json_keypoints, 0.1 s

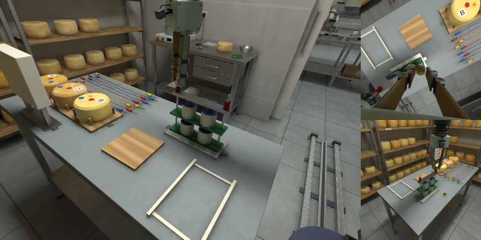R 889 186 248, 1 0 -100, 81 -59 1, 38. Base. Camera 529 717 496, 45 -70 -56, -82 -57 6
{"arm": {"points": [888.6, 186.3, 368.0, 865.8, 203.4, 247.8, 912.7, 169.0, 248.1]}, "base": [0.0, 0.0, 0.000]}

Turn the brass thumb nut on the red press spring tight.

{"arm": {"points": [888.8, 185.1, 368.1, 861.5, 193.2, 247.9, 917.5, 177.4, 248.2]}, "base": [0.0, -0.1, 0.000]}
